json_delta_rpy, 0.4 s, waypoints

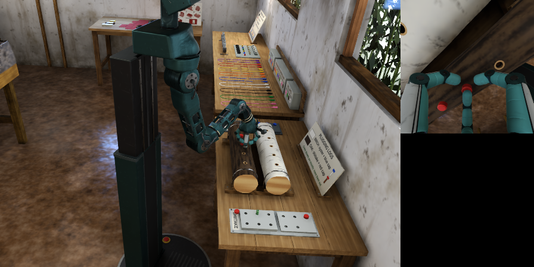R 292 359 138, 0 1 -100, -79 -61 0, 28, tips 0 -23 136, 19 11 136, -19 11 134. Base. Camera 533 -1090 1063, -27 81 -51, 94 35 5

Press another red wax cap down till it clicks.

{"arm": {"position": {"x": -0.1, "y": -1.0, "z": -22.7}, "rotation": {"roll": -0.3, "pitch": -0.1, "yaw": -0.1}, "grip": 0.20, "thumb": {"thumb_x": 0.0, "thumb_y": 0.6, "thumb_z": 0.1}, "index": {"index_x": 0.1, "index_y": 0.5, "index_z": 0.2}, "middle": {"middle_x": -2.0, "middle_y": 0.8, "middle_z": 4.8}}}
